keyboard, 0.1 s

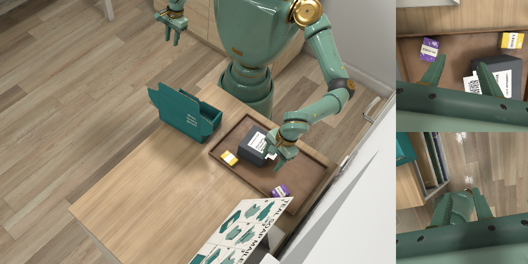R -92 1082 1177, -13 98 -16, -77 0 63, 36. L 280 1130 618, -22 97 -14, -55 0 84, 57. Base. Camera 2061, 2 84 55, 100 -2 0

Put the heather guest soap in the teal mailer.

L> d15 f14 s15 e2
